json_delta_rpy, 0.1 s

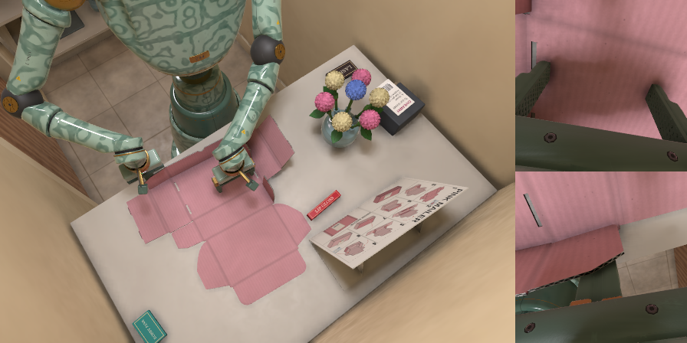R 345 -272 32, 1 0 -100, 8 -100 0, 0. L 454 -40 15, 0 0 -100, 9 -100 0, 101. Base. Camera 851 -132 1148, -33 14 -94, 42 91 -1

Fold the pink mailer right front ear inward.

{"right": {"position": {"x": 11.8, "y": 3.2, "z": -1.9}}, "left": {"grip": 0.91}}
